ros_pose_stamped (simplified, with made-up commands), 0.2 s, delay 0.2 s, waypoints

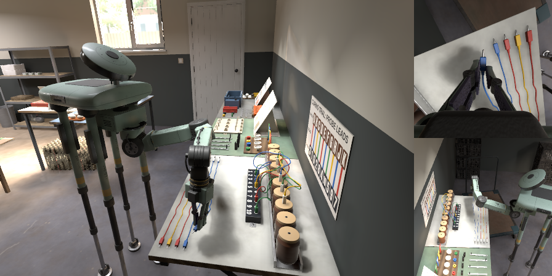R 751 -229 914, 0 -11 -99, -100 0 0, 11. Base. Camera 1137 -781 1501, -49 79 -38, 86 51 -3
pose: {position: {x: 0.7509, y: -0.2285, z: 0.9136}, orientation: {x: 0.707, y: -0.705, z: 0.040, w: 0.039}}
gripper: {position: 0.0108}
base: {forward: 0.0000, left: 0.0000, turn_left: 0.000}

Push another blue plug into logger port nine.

pose: {position: {x: 0.7715, y: -0.2046, z: 0.9636}, orientation: {x: 0.597, y: -0.802, z: 0.005, w: 0.002}}
gripper: {position: 0.0000}
base: {forward: -0.0007, left: -0.0002, turn_left: 0.000}
